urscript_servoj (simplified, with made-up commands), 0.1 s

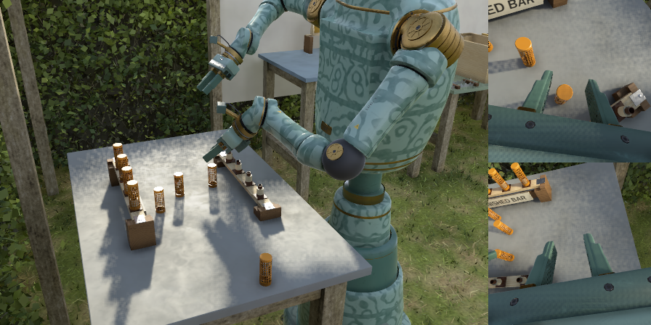R joints 34 95 -57 138 35 -44 -98, 410 -349 220, 75 13 -65, 16 -99 -1, 38. L joints 43 11 -73 99 32 -74 -115, 453 -97 105, 58 -45 -68, -61 -80 1, 46. Torso joints 434. Base. Camera 740 1080 661, -28 -86 -44, -95 31 0
right: servoj([0.5886, 1.6529, -0.9906, 2.4075, 0.6073, -0.7708, -1.7139])
right: rq_move(166)
left: servoj([0.7532, 0.1856, -1.2812, 1.7274, 0.5504, -1.2988, -2.0020])
left: rq_move(148)
set_torso([0.434])
set_base([0.000, 0.000, 0.0000])

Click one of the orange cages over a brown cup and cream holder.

left: servoj([0.7489, 0.1894, -1.2927, 1.7074, 0.5321, -1.2634, -2.0135])
set_base([0.000, 0.000, 0.0001])
